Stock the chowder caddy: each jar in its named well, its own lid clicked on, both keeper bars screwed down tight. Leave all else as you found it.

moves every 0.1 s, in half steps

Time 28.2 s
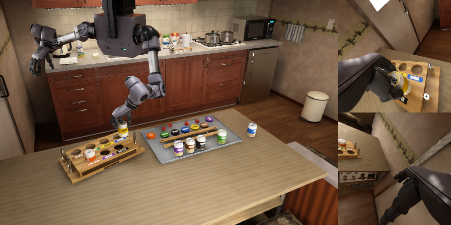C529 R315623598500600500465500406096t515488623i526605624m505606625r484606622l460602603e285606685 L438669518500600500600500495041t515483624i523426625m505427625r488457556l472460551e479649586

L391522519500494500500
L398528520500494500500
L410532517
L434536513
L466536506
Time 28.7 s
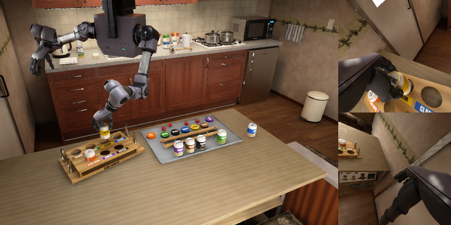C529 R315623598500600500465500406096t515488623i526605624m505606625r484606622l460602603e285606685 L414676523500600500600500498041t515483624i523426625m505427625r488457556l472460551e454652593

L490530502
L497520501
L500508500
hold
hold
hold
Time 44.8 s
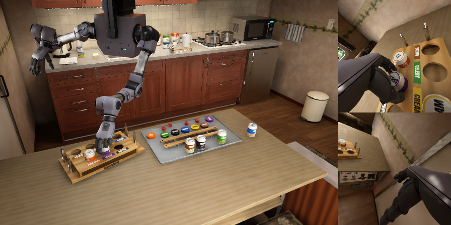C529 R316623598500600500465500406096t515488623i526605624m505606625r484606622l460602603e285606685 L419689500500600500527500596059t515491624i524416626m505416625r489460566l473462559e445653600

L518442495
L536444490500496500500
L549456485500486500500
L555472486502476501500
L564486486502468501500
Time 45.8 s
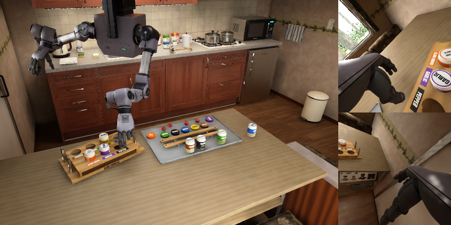C529 R316623598500600500465500406096t515488623i526605624m505606625r484606622l460602603e285606685 L445676494500600501487499599059t515491624i524416626m505416625r489460566l473462559e458652593

L579502493498460499500
L580502496498460499500
L583502497501460498500
L582502499501460498500
L583502502500460500500
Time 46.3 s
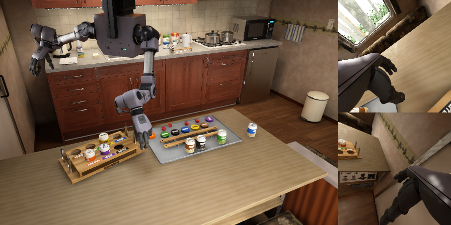C529 R316623598500600500465500406096t515488623i526605624m505606625r484606622l460602603e285606685 L468676492500600500449500586059t515491624i524416626m505416625r489460566l473462559e469652590

L584502504500460500500
L588500506500460500500
L588502511501460498500
L586502514501460498500
L589502518501460498500
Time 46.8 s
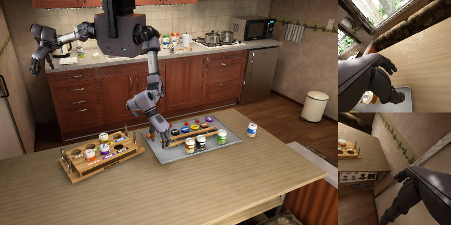C529 R315623598500600500465500406096t515488623i526605624m505606625r484606622l460602603e285606685 L491677494500600500422500563059t515491624i524416626m505416625r489460566l473462559e481650588

L593500519500460500500
L596502526500460500500
L595502529500460500500
L595502534501460498500
L598502540501460498500
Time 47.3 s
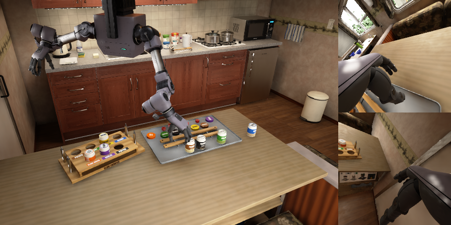C529 R316623598500600500465500406096t515488623i526605624m505606625r484606622l460602603e285606685 L515677500499600500405500531059t515491624i524416626m505416625r489460566l473462559e496646589

L601502543500460500500
L606502552500460500500
L602502555500462500500
L600502560503466499500
L598502564503466499500
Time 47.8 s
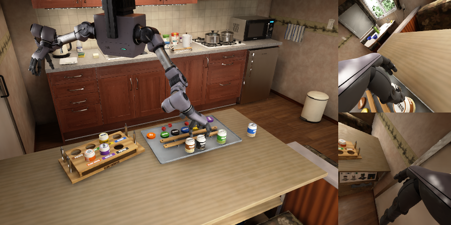C529 R316623598500600500465500406096t515488623i526605624m505606625r484606622l460602603e285606685 L539678511499600499400499500059t515491624i524416626m505416625r489460566l473462559e517639595

L596500569500468500500
L592502572500470500500
L590504576500472500500
L585504573500476500500
L568504563500484500500
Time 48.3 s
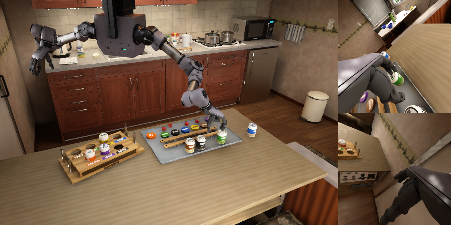C529 R316623598500600500465500406096t515488623i526605624m505606625r484606622l460602603e285606685 L566679531500600499404500471059t515491624i524416626m505416625r489460566l473462559e540619607

L552504549500492500500
L542506542502496501500
L531512532
L518518522
L507522512
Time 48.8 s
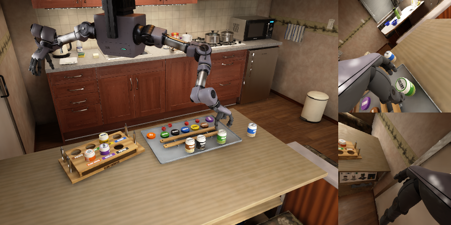C529 R316623598500600500465500406096t515488623i526605624m505606625r484606622l460602603e285606685 L576681541500600500406500467059t515491624i524416626m505416625r489460566l473462559e550598608

L505518504
L500514500
L500510500
L500504500
hold
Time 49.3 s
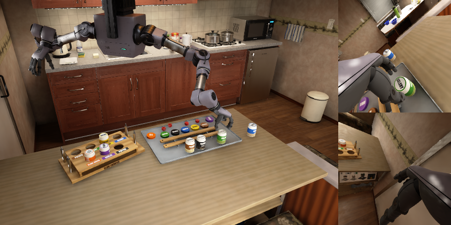C529 R315623598500600500465500406096t515488623i526605624m505606625r484606622l460602603e285606685 L577685542500600500406500467059t515491624i524416626m505416625r489460566l473462559e548606611

hold
L500506500
L497514501
L497526501
L498532499
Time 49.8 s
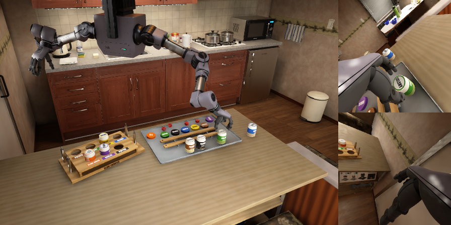C529 R316623598500600500465500406096t515488623i526605624m505606625r484606622l460602603e285606685 L576687542500600500406500467059t515491624i524416626m505416625r489460566l473462559e546611612

L500536500
L500534500t500498500i500501500m500502500
L500526500t500495500i500505500m500505500
L497518501t500491500i499508500m500509500
L500508500t500489500i499510500m500511500
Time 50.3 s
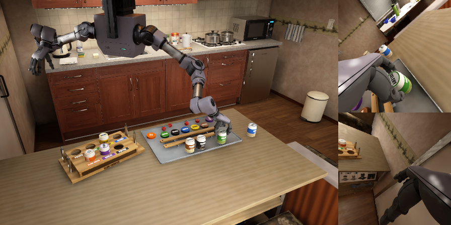C529 R315623598500600500465500406096t515488623i526605624m505606625r484606622l460602603e285606685 L576695542500600500406500467051t515486624i523420626m505420625r489460566l473462559e540623612

Lt500489500i499510500m500510500
Lt500493499i500504499m500502499
Lt502481496i499508498m500506497r500500498l500500498
Lt503469491i499513496m500511495r500500497
Li499515497m500513496l500500497
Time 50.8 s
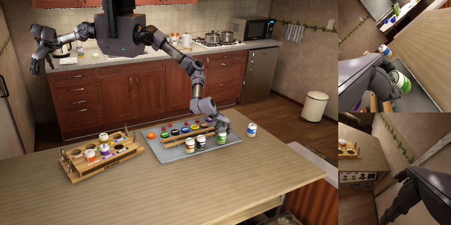C529 R315623598500600500465500406096t515488623i526605624m505606625r484606622l460602603e285606685 L576695542500600500406500467041t515481624i523423625m505425625r489460563l473462558e540623612

L500496500t503470491i498519496m500516495r500500497
L499480497r500500497l500500498
L495460496l500500498
L482434483500504500500r500500497l500500498
L463420471500510500500
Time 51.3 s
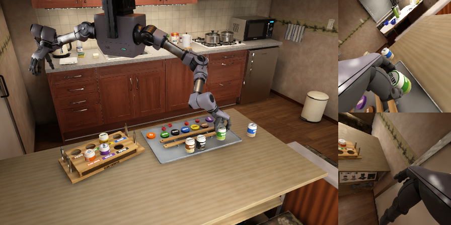C529 R316623598500600500465500406096t515488623i526605624m505606625r484606622l460602603e285606685 L573686540500600500405500469041t515481624i523424625m505426625r489460559l473462554e545615612

L444424460500522500500t503469491m500515496r500499497l500499498
L431440459502532501500
L422456459501540503500
L425468462501540503500r500499499l500499498
L426478465499540502500
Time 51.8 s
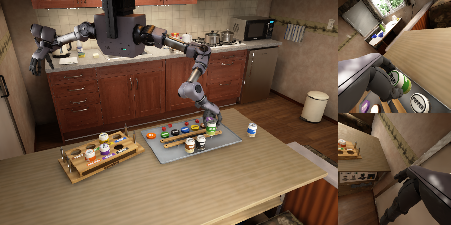C529 R316623598500600500465500406096t515488623i526605624m505606625r484606622l460602603e285606685 L556673530500600500400500499041t515481624i523424625m505426625r488459557l472461552e549599607

L421486470499540502500
L423488475500540500500r500498499l500499499
L420490478500542500500
L420494482500540500500
L419494484500542500500
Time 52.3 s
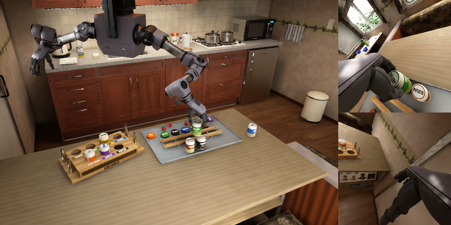C529 R316623598500600500465500406096t515488623i526605624m505606625r484606622l460602603e285606685 L535670524500600500406500534041t515481624i523424625m505426625r488457556l472460551e543616610

L418496490499540502500
L420496496499540502500
L420498500500540500500
L417500503500540500500
L421504507500536500500
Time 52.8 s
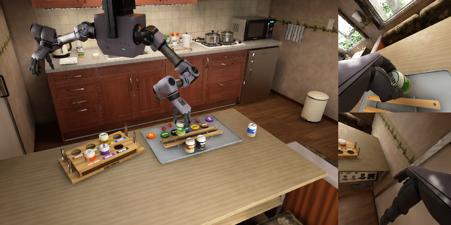C529 R315623598500600500465500406096t515488623i526605624m505606625r484606622l460602603e285606685 L514669524500600500424500565041t515481624i523424625m505426625r488457556l472460551e533633614

L430506509500532500500
L434512513499522502500
L439518513499510502500
L453526511
L468532507
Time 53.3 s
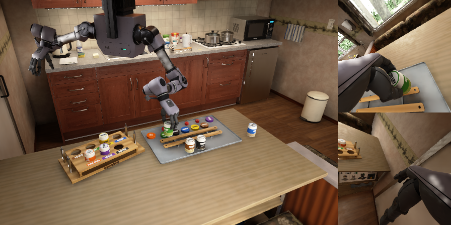C529 R315623598500600500465500406096t515488623i526605624m505606625r484606622l460602603e285606685 L500673527500600500433500574041t515481624i523424625m505426625r488457556l472460551e516649618

L487522505
hold
L501500498
hold
hold
B504492500
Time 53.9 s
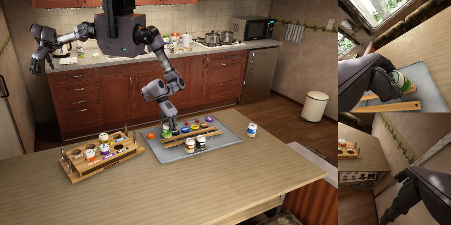C529 R315623598500600500465500406096t515488623i526605624m505606625r484606622l460602603e285606685 L498676528500600500433500574041t515481624i523424625m505426625r488457556l472460551e512652619

B511478500
B519464500
B523456500
B522458500
B517467500
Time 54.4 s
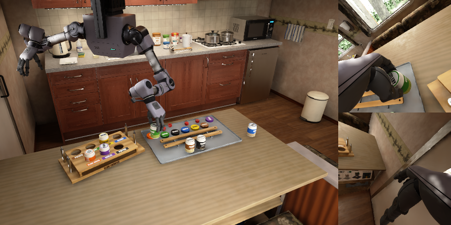C529 R297623596500600500465500406096t515488623i526605624m505606625r484606622l460602603e266606683 L480676525499600500433500574041t515481624i523424625m505426625r488457556l472460551e493652617

B509482500
hold
hold
hold
hold
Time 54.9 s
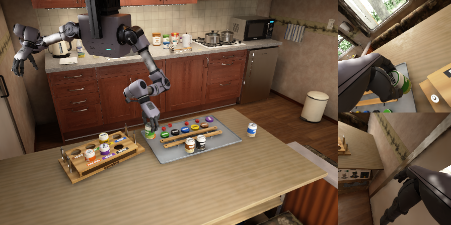C529 R292623595500600500465500406096t515488623i526605624m505606625r484606622l460602603e261606682 L475676525500600500433500574041t515481624i523424625m505426625r488457556l472460551e488652617

hold
L493480497
L482460491
L467456485500508500500
L456462481500516500500
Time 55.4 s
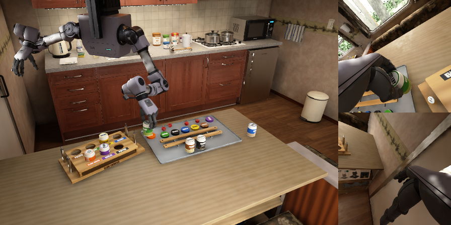C529 R292623595500600500465500406096t515488623i526605624m505606625r484606622l460602603e261606682 L472670523500600500434500575041t515481624i523424625m505426625r488457556l472460551e484653613

L442470477500526500500
L431476474500534500500
L422484472500540500500
L422490472500540500500
L423492475500540500500
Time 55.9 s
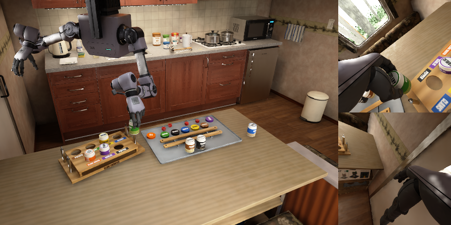C529 R292623596500600500465500406096t515488623i526605624m505606625r484606622l460602603e261606682 L454664517500600500460500591041t515481624i523424625m505426625r488457556l472460551e465658606

L420494478500540500500
L421498480500540500500
L422500483499542502500
L419498484499542502500
L419500488500540500500
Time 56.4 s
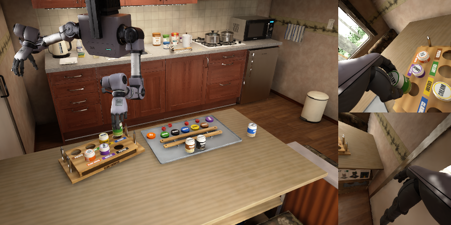C529 R292623596500600500465500406096t515488623i526605624m505606625r484606622l460602603e261606682 L433664512500600500495500600041t515481624i523424625m505426625r488457556l472460551e447659603

L417502489500540500500
L420504491499540502500
L421508494499540502500
L422512496500540500500
L428516499500534500500
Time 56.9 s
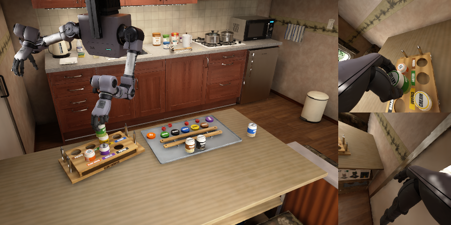C529 R292623596500600500465500406096t515488623i526605624m505606625r484606622l460602603e261606682 L412665511500600500531500595041t515481624i523424625m505426625r488457556l472460551e431657602

L439520498499528502500
L443534500
L444546502500506500500
L458554505
L479556501
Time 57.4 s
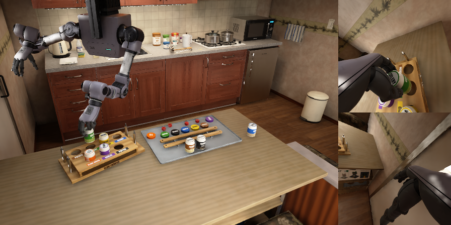C529 R292623596500600500465500406096t515488623i526605624m505606625r484606622l460602603e261606682 L398675511500600500543500590041t515481624i523424625m505426625r488457556l472460551e421656605

L496542500
L498522499
L500508500
hold
hold
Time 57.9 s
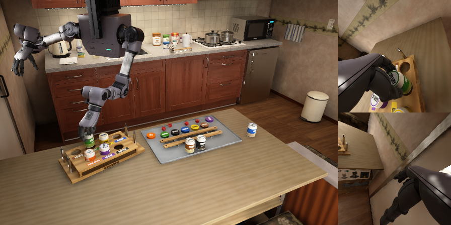C529 R292623596500600500465500406096t515488623i526605624m505606625r484606622l460602603e261606682 L397681511500600500543500590041t515481624i523424625m505426625r488457556l472460551e422657607

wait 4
L501502498
L503506499
L503508499
L502510501
L500514500
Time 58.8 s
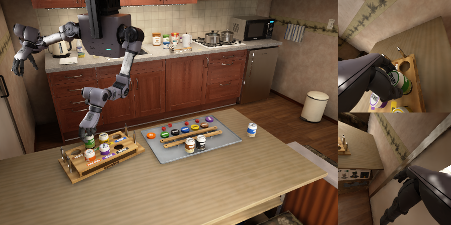C529 R292623596500600500465500406096t515488623i526605624m505606625r484606622l460602603e261606682 L397682511500600500543500590041t515481624i523424625m505426625r488457556l472460551e423657608

L500518500
L500522500
L500524500
L500524500
L498522499
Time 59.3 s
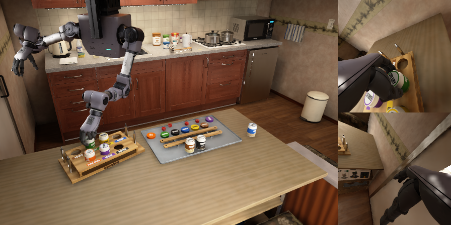C529 R292623596500600500465500406096t515488623i526605624m505606625r484606622l460602603e261606682 L397688511500600500543500590041t515481624i523424625m505426625r488457556l472460551e424658609

L498518499
L500512500
L500506500
hold
hold
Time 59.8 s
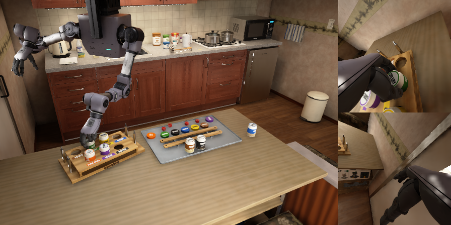C529 R292623596500600500465500406096t515488623i526605624m505606625r484606622l460602603e261606682 L397691511500600500543500590041t515481624i523424625m505426625r488457556l472460551e424658609

hold
Lt502476494i499513498m500511496
Lt501492499i500504500m500504499
Lt500501500i500499500m500499500
hold
Li500499500m500499500
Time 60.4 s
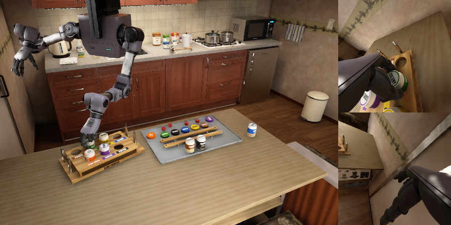C529 R292623596500600500465500406096t515488623i526605624m505606625r484606622l460602603e261606682 L397691511500600500543500590044t515483624i523423625m505425625r488457556l472460551e424658609

Lt500500499m500499500
Lt500502500i500497500m500497500
Lt500507500i501493500m500493500r500501503l500501502
Lt500508500i501492500m500493500r500503506l501502505
Lt500505500i500495500r500503506l501502506
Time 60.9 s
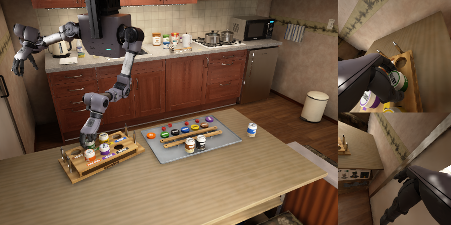C529 R292623596500600500465500406096t515488623i526605624m505606625r484606622l460602603e261606682 L397691511500600500543500590056t515489624i524416625m505418625r488458558l472461553e424658609

Li500499500r500502507l500502506
Li500502500l500501504
hold
Lr500500502
Ll500500501
L500498500
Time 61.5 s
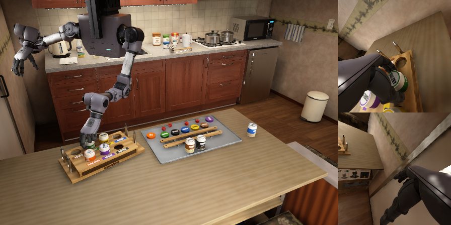C529 R292623596500600500465500406096t515488623i526605624m505606625r484606622l460602603e261606682 L397691511500600500543500590059t515491624i524416625m505416625r489460566l473463559e424658609

L500492500
L500476500
L502454501
L512430499
L528414498500498500500
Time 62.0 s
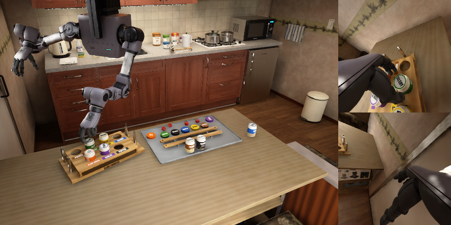C529 R292623596500600500465500406096t515488623i526605624m505606625r484606622l460602603e261606682 L399680511500600500543500590059t515491624i524416625m505416625r489460566l473463560e423657608

L557422496502486501500
L584448495502474501500
L599476496500466500500
L604494496500462500500
L606504499501460498500
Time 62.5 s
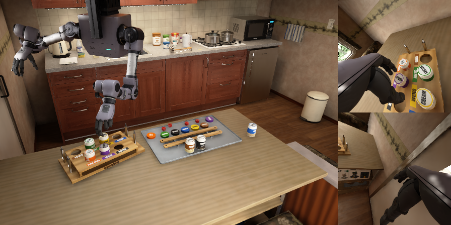C529 R292623596500600500465500406096t515488623i526605624m505606625r484606622l460602603e261606682 L421671510499600500518500598059t515491624i524416625m505416625r489460566l473463560e438659604

L605504499501462498500
L604504500500462500500
L607506502500460500500
L607506504500460500500
L602506504500462500500
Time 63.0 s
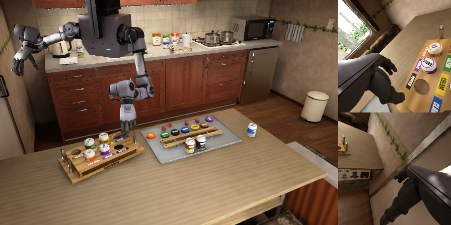C529 R292623595500600500465500406096t515488623i526605624m505606625r484606622l460602603e261606682 L446672510499600500487500599059t515491624i524416625m505416625r489460566l473463560e463658605

L603506507501462498500
L604506509501462498500
L604504509500462500500
L606504510500460500500
L606504510501460498500
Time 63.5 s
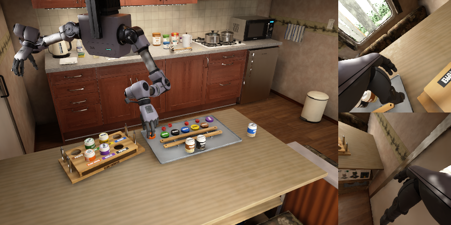C529 R292623595500600500465500406096t515488623i526605624m505606625r484606622l460602603e261606682 L475673512499600500451499587059t515491624i524416625m505416625r489460566l473463560e489649607

L602506513501460498500
L602504513498462499500
L606506515498460499500
L603504516500462500500
L604506518500460500500
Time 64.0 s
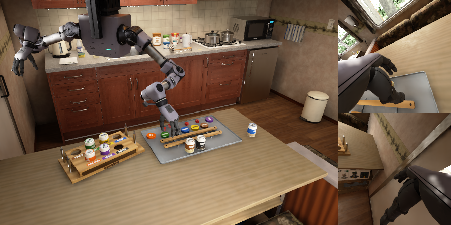C529 R292623595500600500465500406096t515488623i526605624m505606625r484606622l460602603e261606682 L502675515499600500424500565059t515491624i524416625m505416625r489460566l473463560e510631609

L602508519500462500500
L603512520500462500500
L599516520501470498500
L588522519501480498500
L559530515500492500500
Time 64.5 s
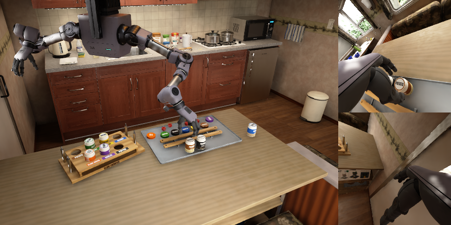C529 R292623595500600500465500406096t515488623i526605624m505606625r484606622l460602603e261606682 L525678519500600500410500544059t515491624i524416625m505416625r489460566l473463560e523611609

L533532509
L511530505
L502522501
L500512500
L500506500
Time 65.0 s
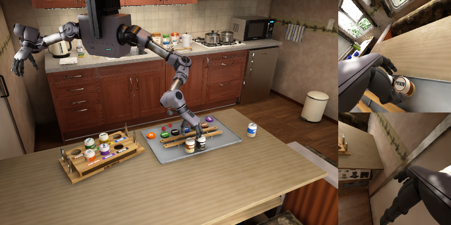C529 R292623596500600500465500406096t515488623i526605624m505606625r484606622l460602603e261606682 L529685520500600500410500543059t515491624i524416625m505416625r489460566l473463560e521616611

hold
hold
hold
L497508501
L497516501
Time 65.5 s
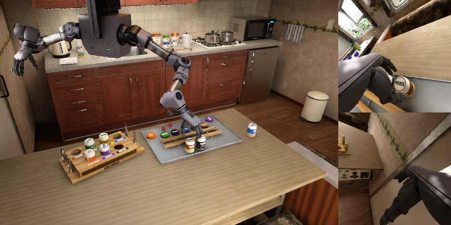C529 R292623595500600500465500406096t515488623i526605624m505606625r484606622l460602603e261606682 L529686520500600500410500543059t515491624i524416625m505416625r489460566l473463560e520617611

L497526501
L498532499
L497536501
L500534500t500498500i500502500m500502500
L502526501t500494500i500505500m500505500
